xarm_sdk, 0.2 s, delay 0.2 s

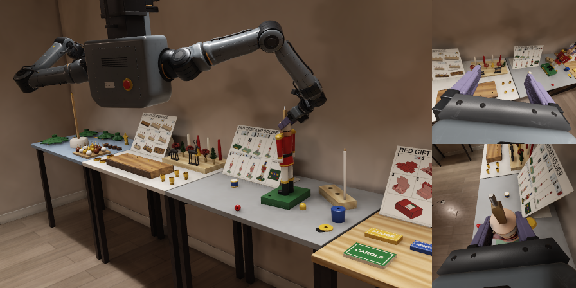R 417 -502 1141, 17 75 -64, 97 -22 0, 48. L 385 452 1428, 69 -55 -48, -62 -78 0, 94. Base. Camera -1369 -1187 1532, 84 49 -23, 49 -87 -7
right.set_servo_cartesian([417.2, -501.6, 1140.7, 179.8, -50.4, 77.2])
right.set_gripper_position(437)
left.set_servo_cartesian([384.6, 451.9, 1428.0, 179.9, -61.3, -38.4])
left.set_gripper_position(850)
base.move(0.0, 0.0, 0.0)

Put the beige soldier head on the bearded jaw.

right.set_servo_cartesian([417.2, -501.7, 1135.6, 179.7, -50.3, 77.2])
right.set_gripper_position(582)
